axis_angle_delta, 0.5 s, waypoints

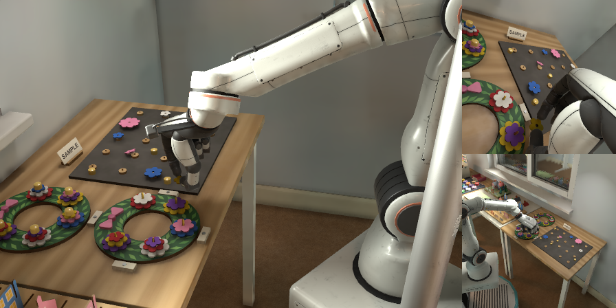R 463 217 64, 3 0 -100, 96 -28 3, 9, tips 24 43 154, 25 85 157, 9 62 98, -14 58 87, -30 57 79. Base. Camera -297 754 683, 64 -57 -52, -67 -74 -2

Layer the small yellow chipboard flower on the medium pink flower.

position: -6.2 4.7 -1.4; rotation: 0.13 0.79 0.60 1.2; gripper: 0.5; thumb: 0.0 0.2 -0.1; index: 0.0 -0.2 -0.1; middle: 0.0 0.0 0.0; ring: 0.0 0.0 0.0; little: 0.1 0.0 0.0
base: 0.0 0.0 0.0
